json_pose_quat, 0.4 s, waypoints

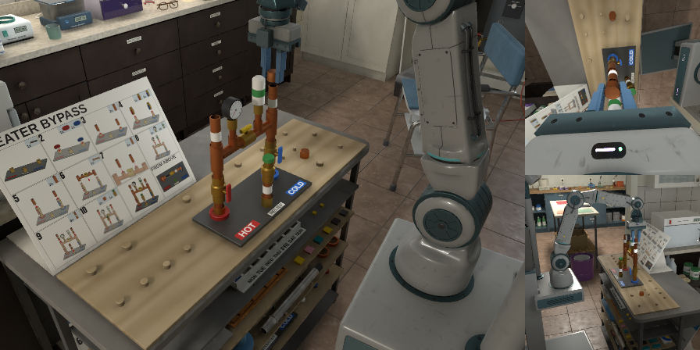R 513 -130 309, 0 0 -100, -99 10 0, 27. Base. Camera 55 705 696, 41 -71 -58, -86 -51 2
{"arm": {"position": [0.513, -0.130, 0.309], "rotation": [0.001, 0.669, -0.743, 0.002], "gripper": 0.027}, "base": [0.000, 0.000, 0.000]}

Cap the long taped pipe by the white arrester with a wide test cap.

{"arm": {"position": [0.512, -0.131, 0.292], "gripper": 0.000}}
